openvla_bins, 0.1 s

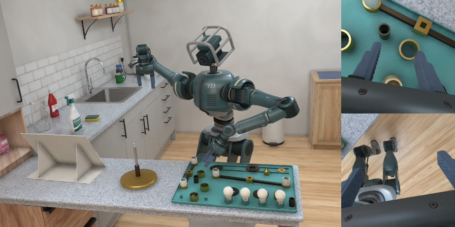R -143 -166 2062, 9 94 32, -69 -17 70, 110. L 180 251 1799, -55 80 24, 1 -28 96, 50. Base. Camera 920, -9 -94 -32

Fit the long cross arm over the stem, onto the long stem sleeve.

128 128 128 128 128 128 255 144 130 124 130 135 130 116 128 128 128
